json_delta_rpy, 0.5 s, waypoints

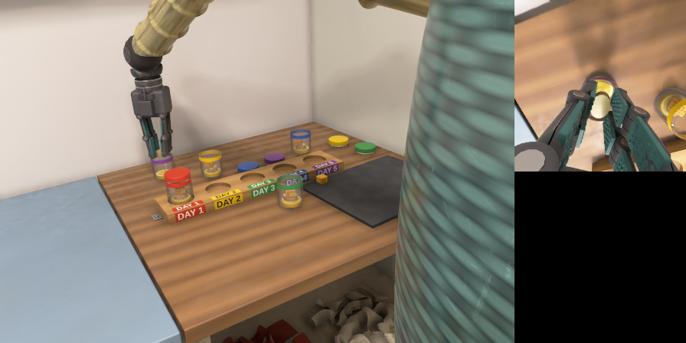R 1002 -92 83, 0 0 -100, -71 -71 0, 20. Base. Camera 16 326 447, 74 -54 -40, -61 -79 -8

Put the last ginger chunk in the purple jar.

{"arm": {"position": {"x": 0.1, "y": -0.3, "z": -1.3}, "rotation": {"roll": 0.2, "pitch": -0.4, "yaw": 0.0}, "grip": 0.28}, "base": {"forward": 0.1, "left": 0.0, "turn_left": 0.0}}
